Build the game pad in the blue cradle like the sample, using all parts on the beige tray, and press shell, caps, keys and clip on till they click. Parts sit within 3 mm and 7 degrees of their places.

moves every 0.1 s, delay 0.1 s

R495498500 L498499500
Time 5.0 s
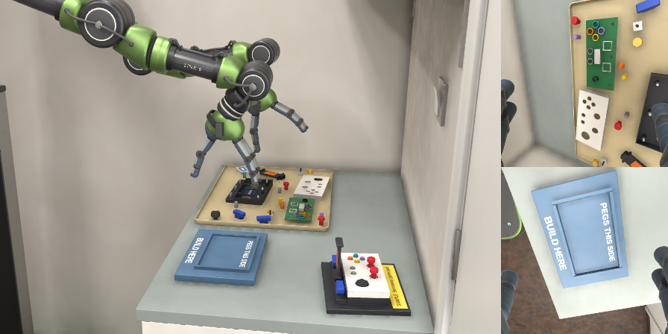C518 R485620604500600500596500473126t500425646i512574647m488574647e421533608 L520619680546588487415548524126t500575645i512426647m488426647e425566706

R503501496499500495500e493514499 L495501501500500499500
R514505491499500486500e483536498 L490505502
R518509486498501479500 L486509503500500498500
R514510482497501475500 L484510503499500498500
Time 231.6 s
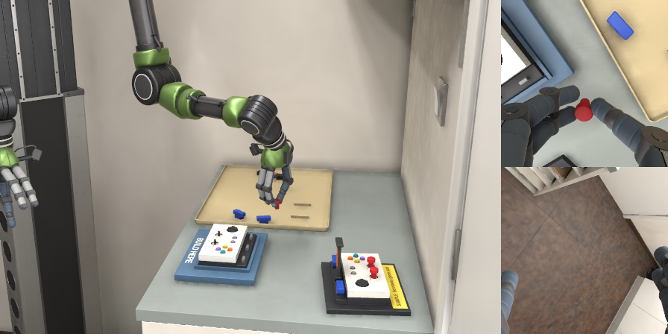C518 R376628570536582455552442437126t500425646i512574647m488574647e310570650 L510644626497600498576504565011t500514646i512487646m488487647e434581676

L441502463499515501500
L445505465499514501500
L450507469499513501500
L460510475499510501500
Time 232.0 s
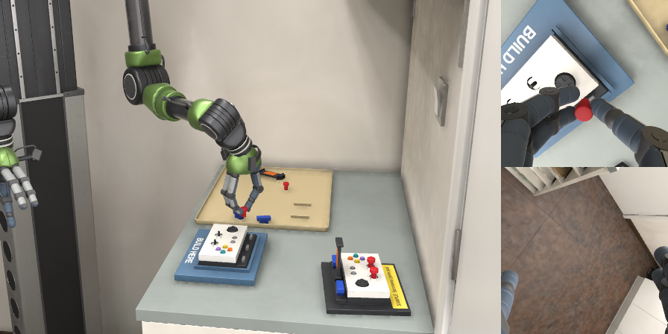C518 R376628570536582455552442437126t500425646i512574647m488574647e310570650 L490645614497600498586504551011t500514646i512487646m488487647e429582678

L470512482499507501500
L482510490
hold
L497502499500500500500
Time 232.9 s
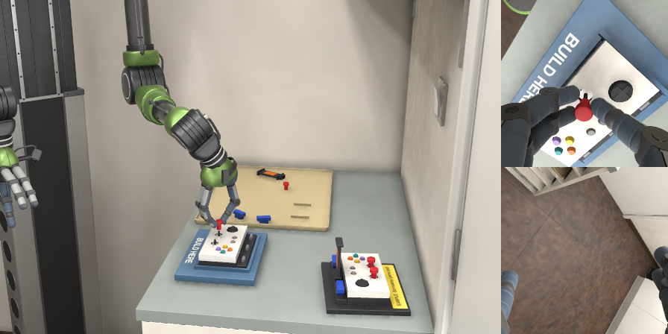C518 R376628570536582455552442437126t500425646i512574647m488574647e310570650 L480649608496600498590505544011t500514646i512487646m488487647e428582678

L500504501
L500504501
L499504501500501499500
L499505501
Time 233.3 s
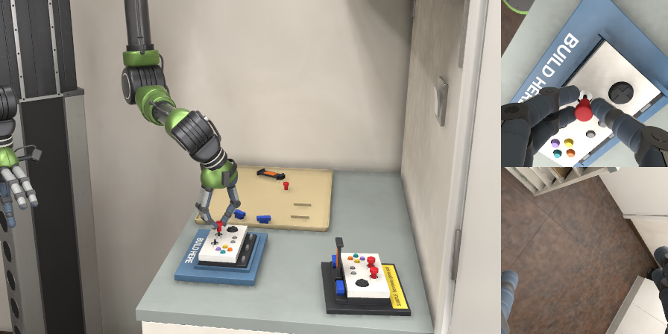C518 R376628570536582455552442437126t500425646i512574647m488574647e310570650 L480650608496600498590505544011t500514646i512487646m488487647e428582678

L499506501
L500506501
L500504500
hold
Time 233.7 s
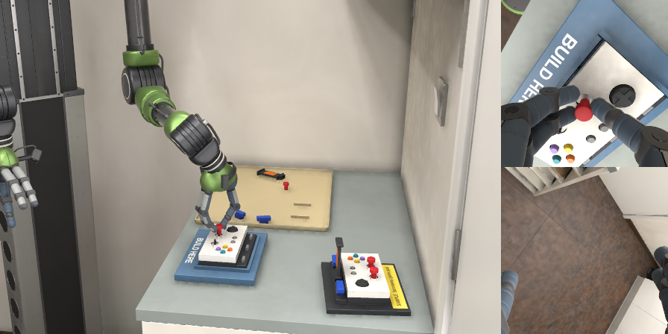C518 R376628570536582455552442437126t500425646i512574647m488574647e310570650 L480653608497600498590504543011t500514646i512487646m488487647e428582678

hold
hold
hold
Lt500500499m500500499
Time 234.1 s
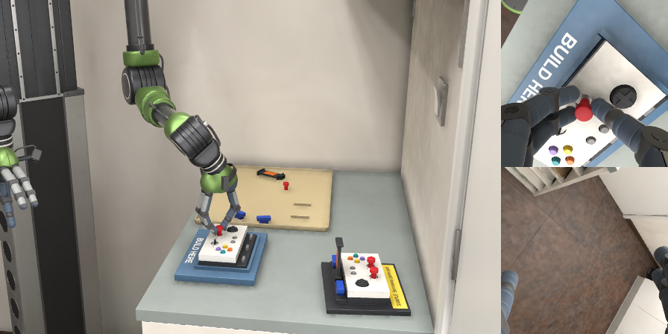C518 R376628570536582455552442437126t500425646i512574647m488574647e310570650 L480653608497600498590504543011t500514646i512487646m488487647e429582678

Lt500500499m500500499
Lt500501500i500499500m500499500
Lt500502500i500497500m500499500
Lt500503500i500496500m500497500
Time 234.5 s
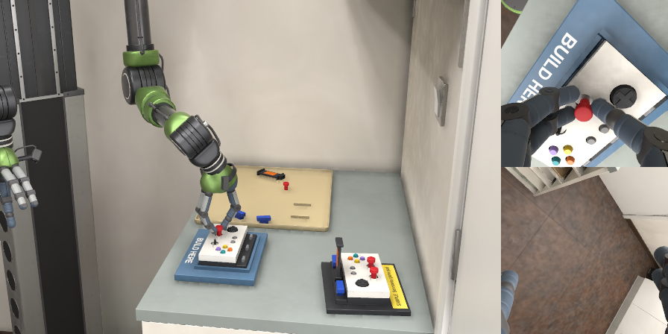C518 R376628570536582455552442437126t500425646i512574647m488574647e310570650 L480653608497600498590504543013t500516646i512487646m488485647e429582678

Lt500504500i500495500m500496500
Li500497500
hold
L499495501
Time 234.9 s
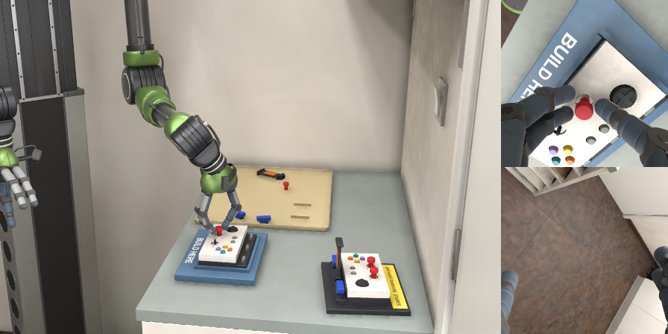C518 R376628570536582455552442437126t500425646i512574647m488574647e310570650 L480653608497600498590504543021t500519646i512482646m488481647e429582678

L499488501m500500499
L497483499501500498500
L493480495503500493500
L489487492506500489500
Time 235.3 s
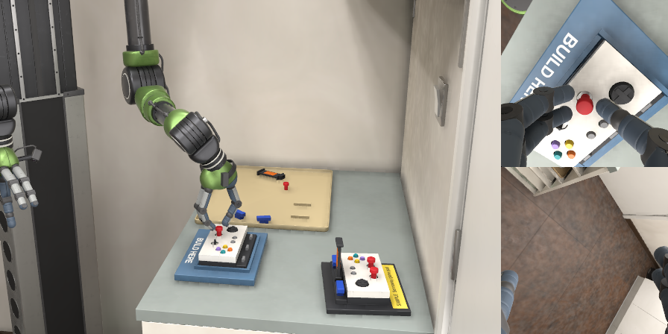C518 R376628570536582455552442437126t500425646i512574647m488574647e310570650 L480649608498600498590503543021t500520646i512482646m488481646e428582678

L487499490507500487500
L489509492506500490500
L493511495
L497510498
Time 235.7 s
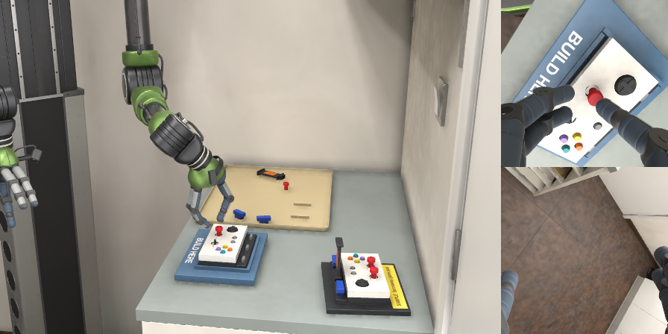C518 R376628570536582455552442437126t500425646i512574647m488574647e310570650 L476649605511599505589487543021t500520646i512482646m488481646e428582675

L499508501500500499500
L500507502
L499508502
L499510502
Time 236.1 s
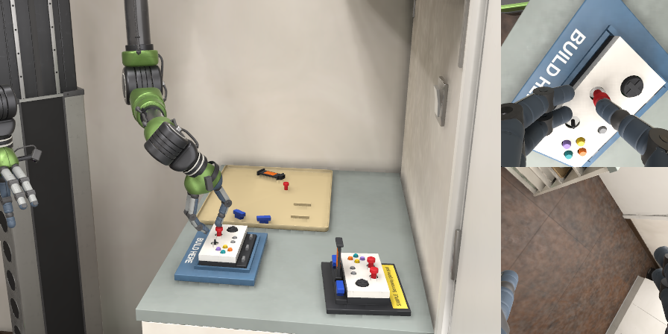C518 R376628570536582455552442437126t500425646i512574647m488574647e310570650 L476651605513599506589485543021t500520645i512482646m488481646e428581675

L499512502t500499500
L499513502
Lt500500501
Lt500500502
